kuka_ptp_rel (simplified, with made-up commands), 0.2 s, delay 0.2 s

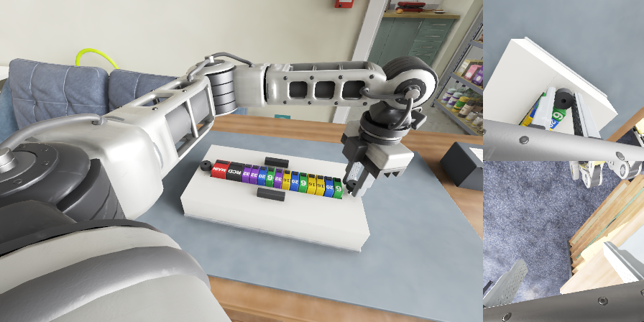R joints 10 121 16 112 -51 100 -152, 298 -358 300, 0 0 -100, 0 100 0, 110. L joints 86 35 -81 94 -93 97 28, 470 140 96, 0 0 -100, -52 -85 0, 25. Torso joints 382. Base. Head 49 40. Camera 96 64 415, 51 57 -64, 75 -66 0

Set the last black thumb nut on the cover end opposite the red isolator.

R: PTP_REL {A1 -0.02, A2 0.06, A3 0.05, A4 0.02, A5 0.04, A6 -0.02, A7 0.04}
L: PTP_REL {A1 -0.07, A2 0.59, A3 0.06, A4 0.64, A5 0.06, A6 0.01, A7 0.04}
L: GRIP(10.3)
